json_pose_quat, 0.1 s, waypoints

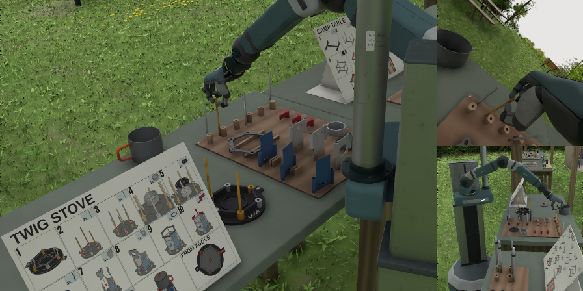R 383 668 100, 4 9 -100, 45 89 10, 5, tips 18 32 106, 18 62 108, 6 43 74. Base. Camera -865 66 737, 78 38 -49, 39 -92 -10
{"arm": {"position": [0.383, 0.668, 0.100], "rotation": [0.011, 0.234, 0.971, 0.047], "gripper": 0.005, "thumb": [0.018, 0.032, 0.106], "index": [0.018, 0.062, 0.108], "middle": [0.006, 0.043, 0.074]}, "base": [0.000, 0.000, 0.000]}

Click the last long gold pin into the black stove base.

{"arm": {"rotation": [0.011, 0.238, 0.970, 0.047], "gripper": 0.000, "thumb": [0.018, 0.036, 0.106], "index": [0.019, 0.056, 0.108], "middle": [0.006, 0.044, 0.073]}, "base": [0.000, 0.000, -0.001]}
